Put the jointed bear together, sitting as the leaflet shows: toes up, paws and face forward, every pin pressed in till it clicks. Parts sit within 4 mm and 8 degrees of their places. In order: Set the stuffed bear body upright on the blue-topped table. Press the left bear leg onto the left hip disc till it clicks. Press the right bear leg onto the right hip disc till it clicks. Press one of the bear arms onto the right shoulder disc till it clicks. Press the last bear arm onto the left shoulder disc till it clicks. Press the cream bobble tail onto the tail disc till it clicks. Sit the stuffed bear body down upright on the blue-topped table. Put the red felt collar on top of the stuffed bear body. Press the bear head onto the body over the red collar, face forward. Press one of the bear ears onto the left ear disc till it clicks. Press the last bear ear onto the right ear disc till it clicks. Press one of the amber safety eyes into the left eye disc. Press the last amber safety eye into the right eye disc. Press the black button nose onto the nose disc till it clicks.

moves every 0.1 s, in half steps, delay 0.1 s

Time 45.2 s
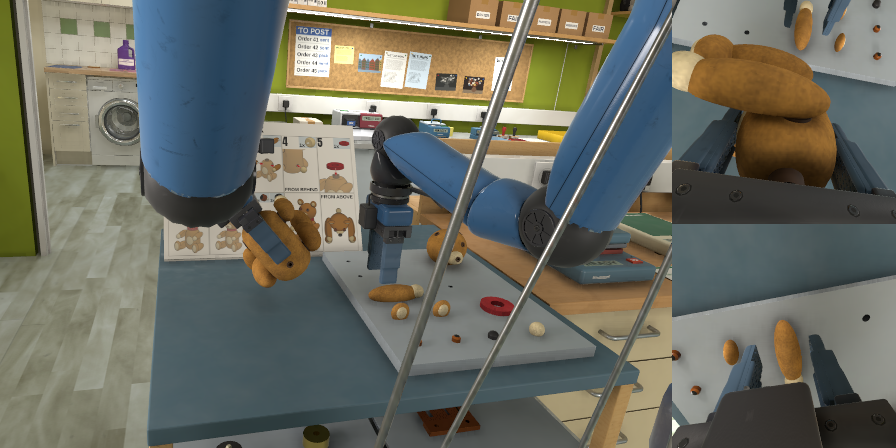C517 R526588458500600500472500596050e568539390 L482576449562576519529500404081e472526362

R499544498 L487498498524526508500
R497548499 L482498496532536510500
R498542501501500502460 L481498494538542512500
R500524500501500502460 L482498496541544513500
R502508499501500502460 L484498495541546513500
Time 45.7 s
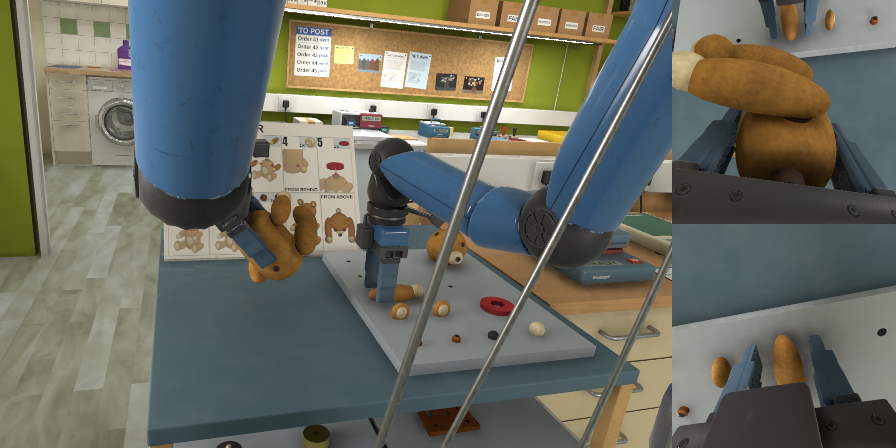C517 R526598458500600499472501596050e568539390 L479575448561576521503524403081e471526361

L485498497540546515500
R500498500500500500466 L487498498540546515500
L489498497539546513500
L492498497539546513500
L492498497539546513500
